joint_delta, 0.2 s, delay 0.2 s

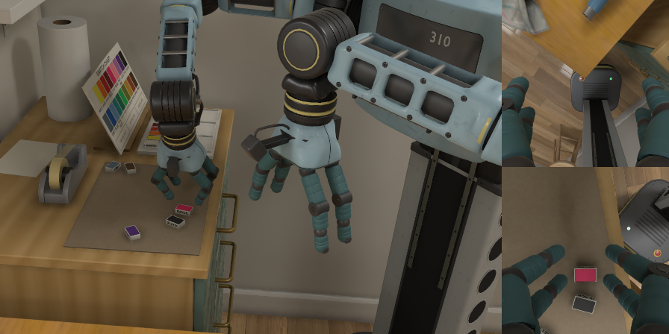R joints 96 55 -118 111 -90 84 106, 374 -273 845, -24 -20 -95, -64 77 0, 40, tips 19 -28 131, 19 28 131, -19 28 131, -19 -29 131. L joints 96 35 -83 106 -83 98 -18, 431 93 1027, 0 0 -100, 0 -100 0, 112, tips 19 66 131, 19 -66 131, -19 -66 131, -19 66 131. Torso joints 685. Base. Camera 872 551 1446, -54 -68 -49, -80 59 6

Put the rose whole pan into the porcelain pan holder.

R474489493483482476501499i500500500m500500500r500500500 B500500500
